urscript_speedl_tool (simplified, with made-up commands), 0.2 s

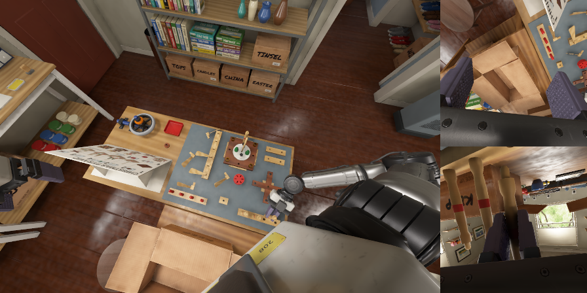R 220 709 -38, -49 50 -72, 83 0 -56, 14. L -416 332 37, 0 100 0, 82 0 57, 94. Base. Head -35 68. Camera 834, 0 93 38, 100 0 0

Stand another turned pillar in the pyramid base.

right: speedl(in_tool([0.069, -0.124, -0.138, 0.39, 0.00, 0.23]), a=5)
right: rq_move(255)
left: speedl(in_tool([0.000, 0.000, 0.000, 0.00, 0.00, 0.00]), a=5)
left: rq_move(0)
set_base([0.000, 0.000, 0.00])
set_head([0.00, 0.00])
